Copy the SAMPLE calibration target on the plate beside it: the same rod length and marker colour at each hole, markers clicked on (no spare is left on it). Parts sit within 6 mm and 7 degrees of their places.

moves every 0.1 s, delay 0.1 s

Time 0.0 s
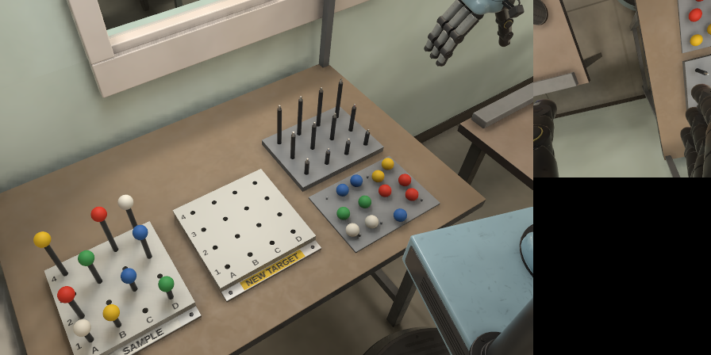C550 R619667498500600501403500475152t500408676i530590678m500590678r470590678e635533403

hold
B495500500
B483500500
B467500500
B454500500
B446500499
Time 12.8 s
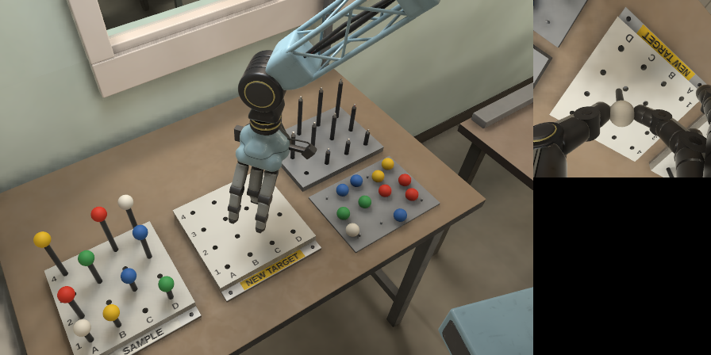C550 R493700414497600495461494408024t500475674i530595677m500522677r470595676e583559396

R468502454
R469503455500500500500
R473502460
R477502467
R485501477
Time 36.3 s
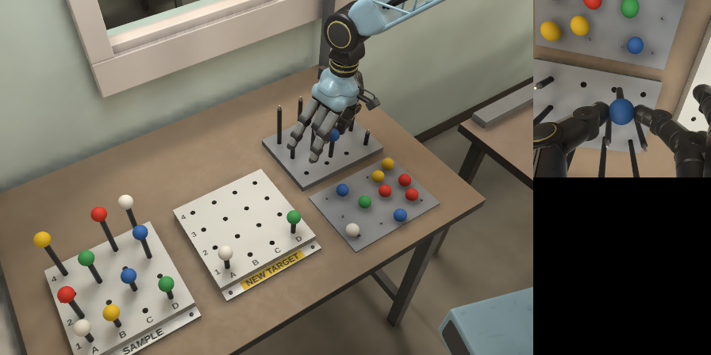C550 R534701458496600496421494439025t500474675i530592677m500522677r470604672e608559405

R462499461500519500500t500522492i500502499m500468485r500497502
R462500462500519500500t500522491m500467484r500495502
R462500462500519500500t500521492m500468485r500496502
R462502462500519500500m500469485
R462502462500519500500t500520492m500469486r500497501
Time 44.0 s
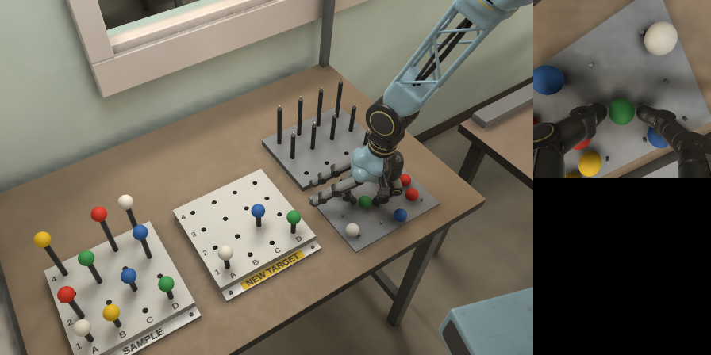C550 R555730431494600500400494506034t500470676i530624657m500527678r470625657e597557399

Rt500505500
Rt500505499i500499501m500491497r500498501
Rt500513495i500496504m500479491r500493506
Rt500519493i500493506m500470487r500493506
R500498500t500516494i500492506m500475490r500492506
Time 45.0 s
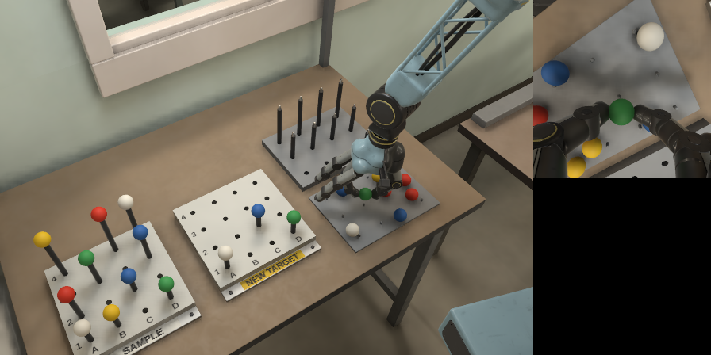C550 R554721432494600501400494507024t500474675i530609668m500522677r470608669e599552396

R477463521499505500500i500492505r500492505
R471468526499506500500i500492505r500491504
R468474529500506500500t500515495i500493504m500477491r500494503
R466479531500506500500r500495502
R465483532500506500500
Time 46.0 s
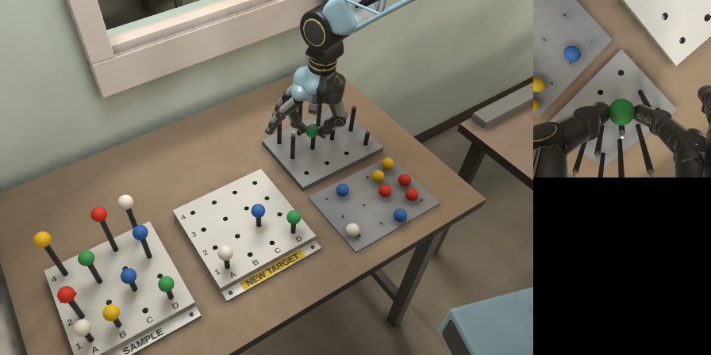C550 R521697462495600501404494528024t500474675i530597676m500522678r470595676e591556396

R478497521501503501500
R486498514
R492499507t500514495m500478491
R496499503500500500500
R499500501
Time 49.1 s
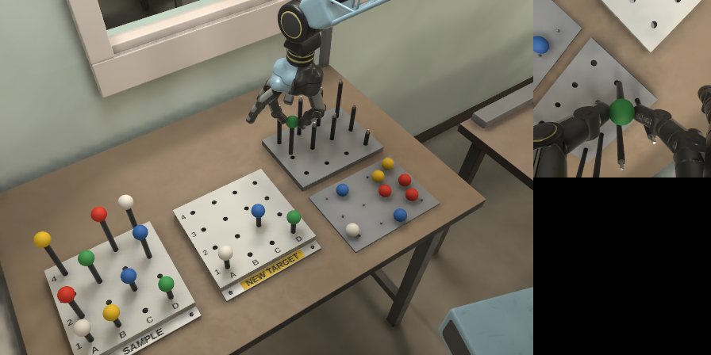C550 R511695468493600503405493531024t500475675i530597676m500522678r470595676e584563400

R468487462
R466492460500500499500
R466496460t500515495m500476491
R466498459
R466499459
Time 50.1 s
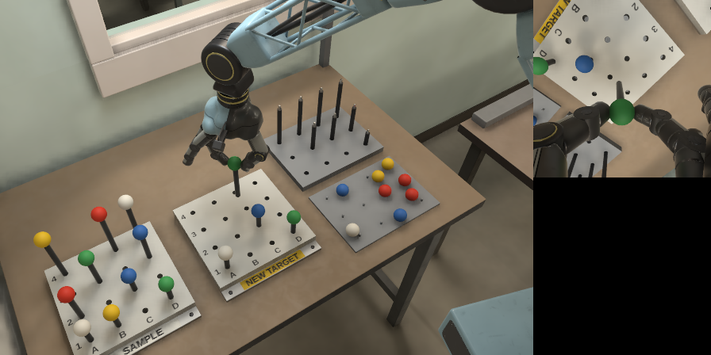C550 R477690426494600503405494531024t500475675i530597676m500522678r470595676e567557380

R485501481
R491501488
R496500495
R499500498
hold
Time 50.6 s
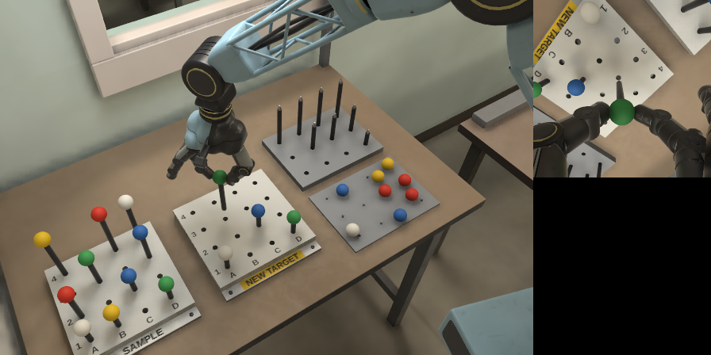C550 R470691419494600502405494531024t500475675i530597676m500522678r470595676e562558377

hold
R500502500
R500505500
R501512500499500500500
R501517500
R500517500
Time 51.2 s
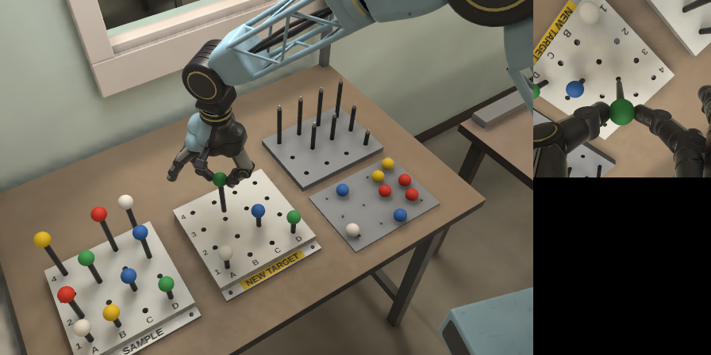C550 R470693419494600502405494531024t500475675i530597676m500522678r470595676e561559377

R500514500
R501510500
R501508500
R500506500
R500506500
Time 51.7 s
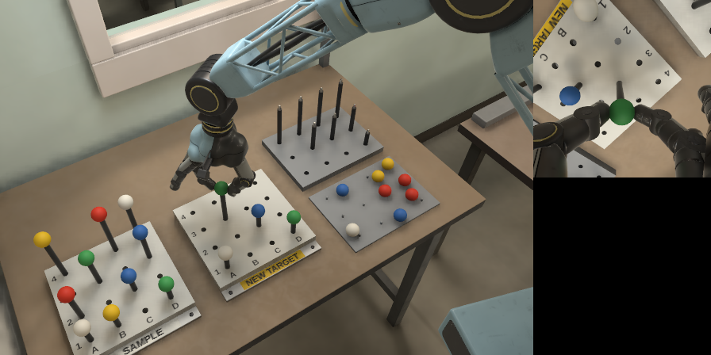C550 R471700419494600501405494531024t500475675i530597676m500522678r470595676e559562379

R500504500
hold
hold
hold
R501504500
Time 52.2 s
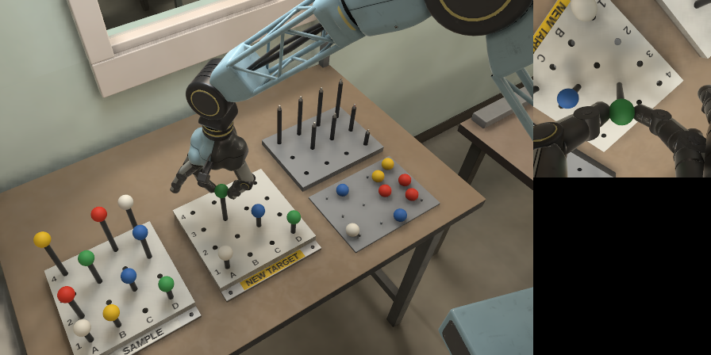C550 R470702419494600502405494531024t500475675i530597676m500522678r470595676e558563380

R501508500t500511496m500483494
R500508500t500504499m500494498
R500505500t500499500m500501500
hold
Rt500499500
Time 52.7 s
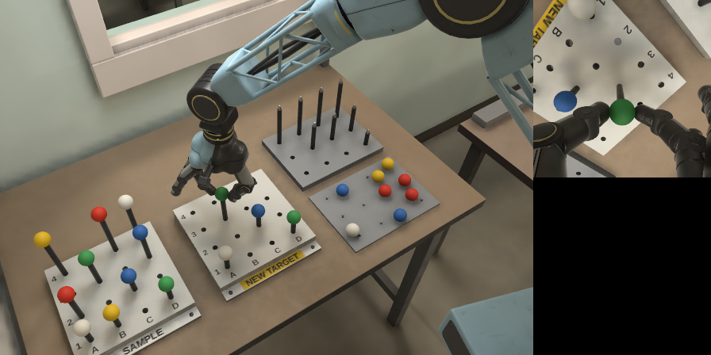C550 R470705419494600502405494531027t500474675i530597676m500524678r470595676e557564380

Rt500499500m500500499
Rt500497500m500502500
Rt500493500i500509495m500507500r500510495
Rt500493500i500516490m500507500r500519489
Rt500496500i500516490m500504500r500520488
Rt500499500i500516489r500518488
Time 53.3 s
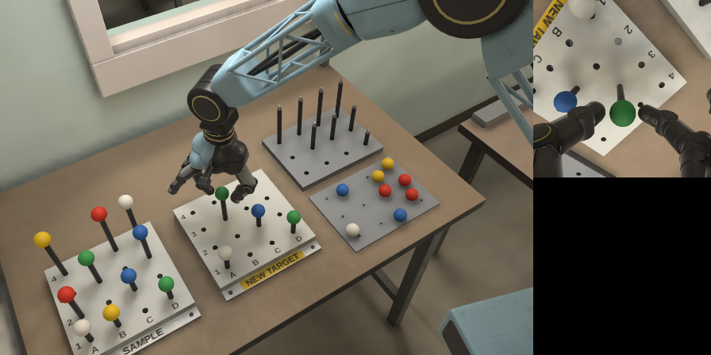C550 R471705419494600501405494531041t500467675i530607670m500531678r470608669e557565380

Ri500513491r500511492
Ri500509492r500507494
R500499500i500505495r500504496
R500493500
R501486500
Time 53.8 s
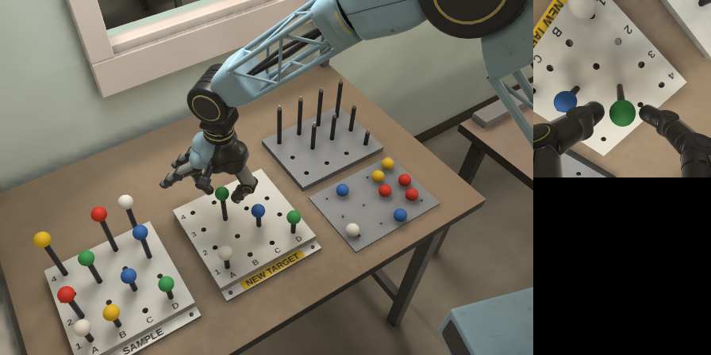C550 R470705419494600501405494531041t500466675i530623658m500531678r470623658e557565380

R512478501i500501499
R526475501t500499500i500501500m500501500
R540480501
R550490500
R554499501m500501500
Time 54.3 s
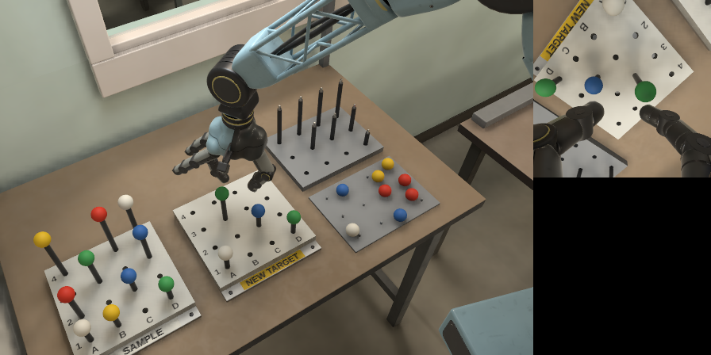C550 R483695419494600502405493531043t500466675i530626656m500532678r470624657e566556378

R555502501
R555504501
R555505501
R554507501
R554508501
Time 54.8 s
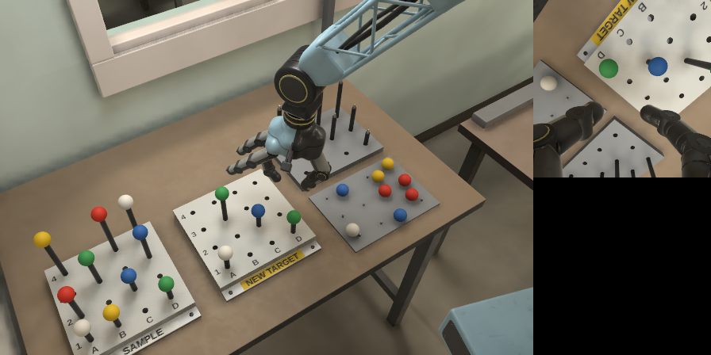C550 R511697420493600502405493531043t500466675i530625657m500532678r470624657e582545376

R554510501
R554511501
R553512501
R553513501
R553515501
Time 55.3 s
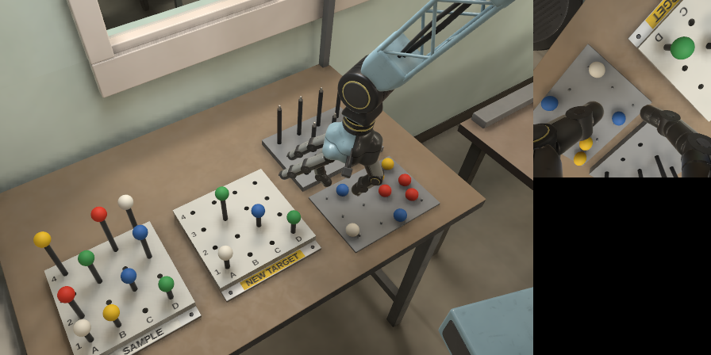C550 R540703420494600502405493531043t500466675i530625657m500532678r470624657e596540376

R552516501
R551518501
R549520500
R542521500
R533520500
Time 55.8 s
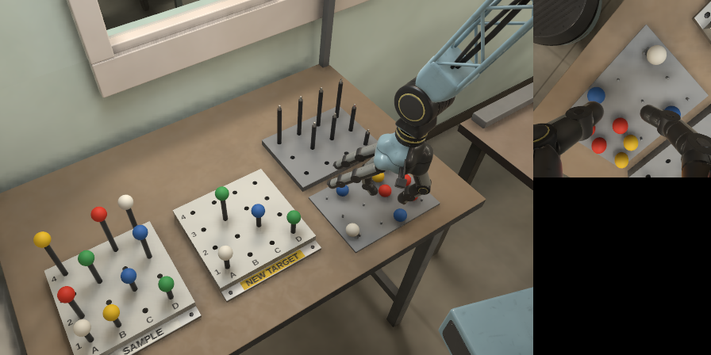C550 R566712421494600502405494531044t500466675i530625657m500532678r470624657e606540381

R522516501
R513511500
R506505500
hold
hold
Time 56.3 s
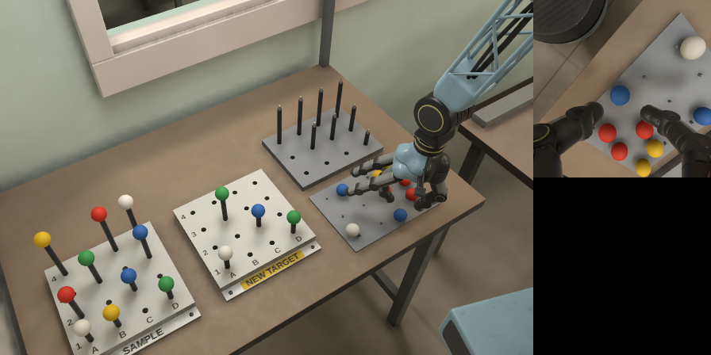C550 R575718421494600502405494531044t500466675i530625657m500532678r470624657e609543386

hold
R500505500
R500512499
R500520499
R500523499
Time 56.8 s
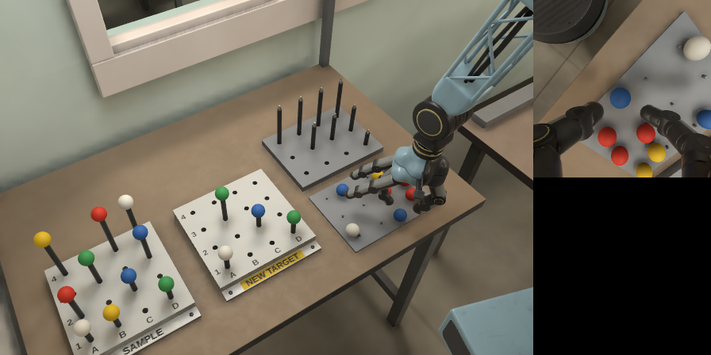C550 R575722421494600502405494532044t500466675i530625657m500532678r470624657e607545388

R500521499
R500515500t500501500m500499500
R500508500t500504500m500495500
R500504500t500508500m500492500
R500502500t500503500m500498500
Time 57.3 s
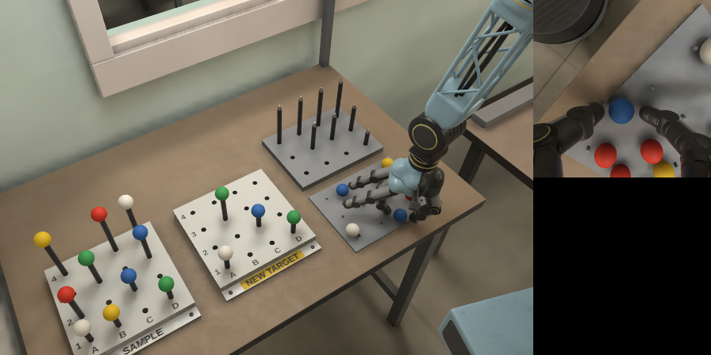C550 R575730421494600502405494531039t500468675i530625657m500530678r470624657e602551395

Rt500507499i500498501m500489497r500498502
Rt500500501i500500499m500499500r500501500
Rt500503501i500501499m500497501
Rt500508498i500499501m500489497r500498502
Rt500520492i500495504m500470487r500494505
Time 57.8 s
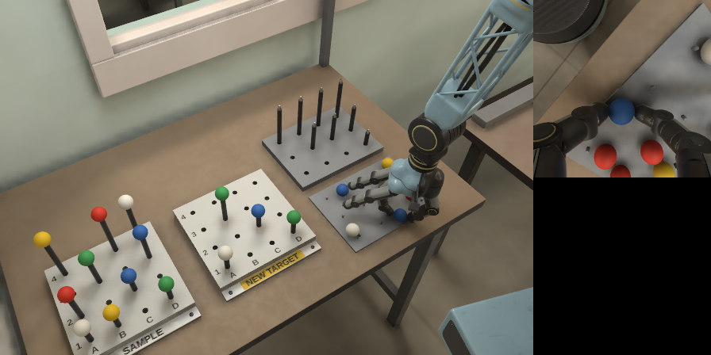C550 R575730421494600502405494531029t500472676i530625657m500524678r470625657e602551395

R500499500t500527488i500493506m500461479r500493506
R500493500t500524490i500492506m500465483r500492506
R500484500t500524490i500492506r500492506
R497471504i500492506r500492506
R492460509500499500500i500492505m500466484r500492505
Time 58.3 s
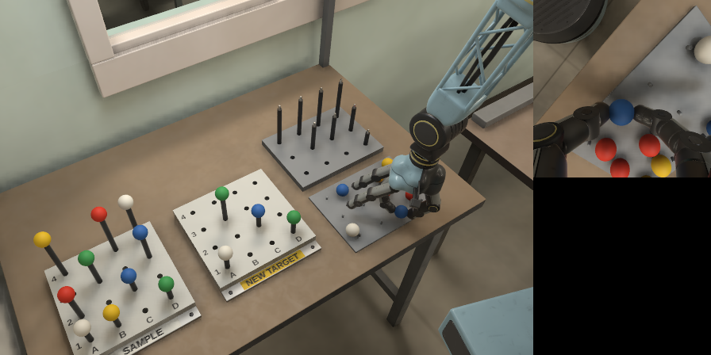C550 R575726421494600502405494531024t500474675i530614665m500522677r470614666e603549393

R485457518500498500500t500523491i500492505r500492505
R479461525i500492505r500492505
R473467532500499500500i500492505m500466485r500492505
R470471536500498500500i500492504r500493504
R468476538i500493503m500467485
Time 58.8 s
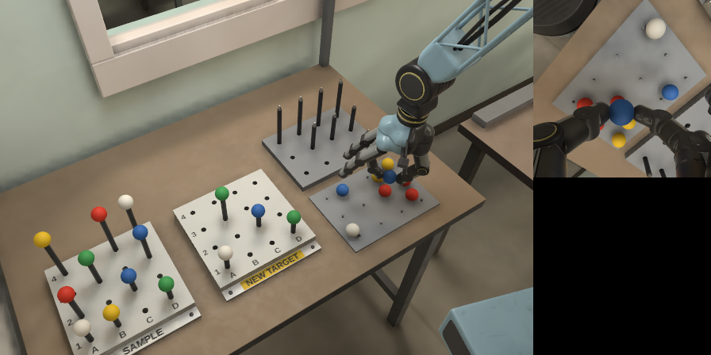C550 R565706433494600502405494529024t500474675i530602673m500522677r470602673e610541383

R467480539499498501500
R466484540t500522491i500497502m500468485r500498501
R467486540500498500500t500522492i500498501m500468486
R466489540501498500500
R465492541r500499500
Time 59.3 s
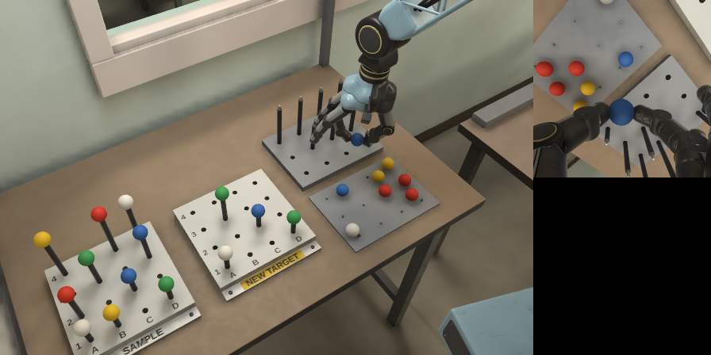C550 R547696453495600501404495526024t500474675i530595676m500522677r470598675e606546389

R465494541501499501500
R467497540500498500500t500521492m500469486r500499500
R471500535t500520492m500470487r500498501
R476503529501499501500m500471488
R483504520t500519493
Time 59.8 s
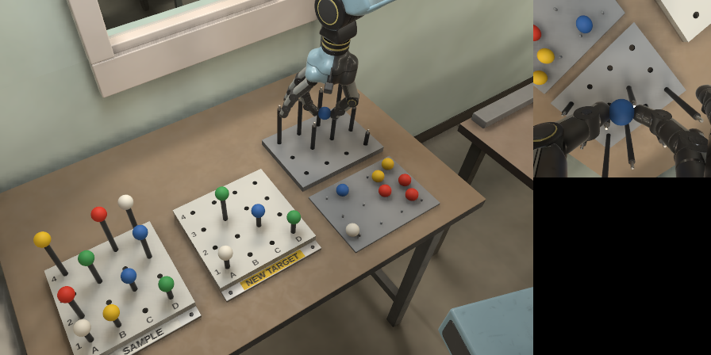C550 R530694474495600500403495523024t500474675i530595676m500522677r470596676e598558401

R490504512
hold
R499501501
hold
hold
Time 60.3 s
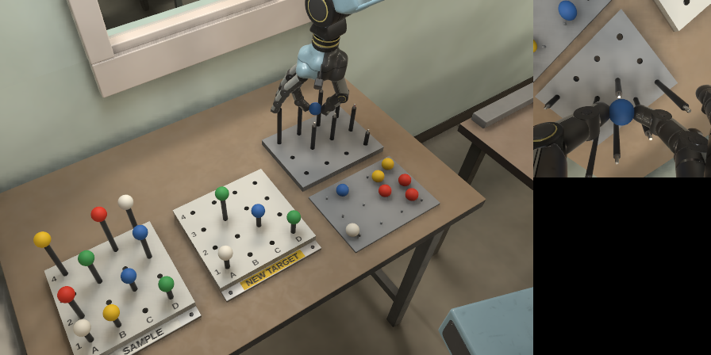C550 R526696478494600501403494523024t500474675i530595676m500522677r470595677e595563405

R501505500
R501510500
R501515500m500472488
R501516500
R501513500
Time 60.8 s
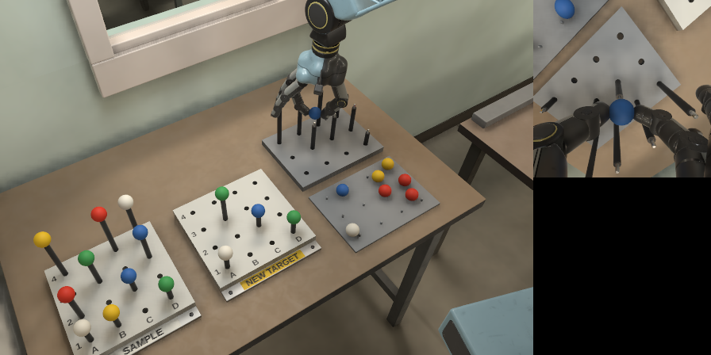C550 R526700478494600501403494523024t500474675i530595676m500522677r470595677e594564406

R501509500
R500507500
R500506500
R500504500
hold
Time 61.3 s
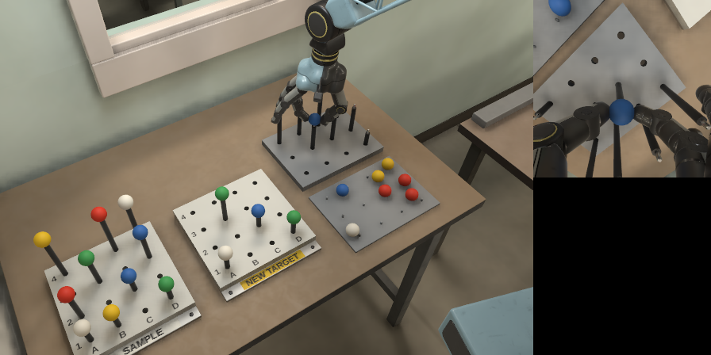C550 R527705478494600501403494523024t500474675i530595676m500522677r470595677e593567408

hold
hold
R501503500
R501507500
R500508500
R500505500
